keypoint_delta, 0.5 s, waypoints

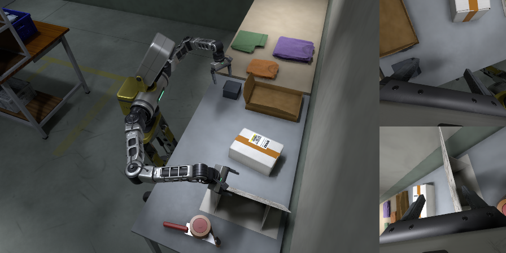R 149 1094 550, 70 71 10, -36 47 -81, 91. L 164 1103 1285, 20 94 -29, -83 0 -56, 110. Base. Camera 1411, -3 77 63, 100 4 0

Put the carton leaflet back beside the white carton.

R510525451507486502513494504 L500500500
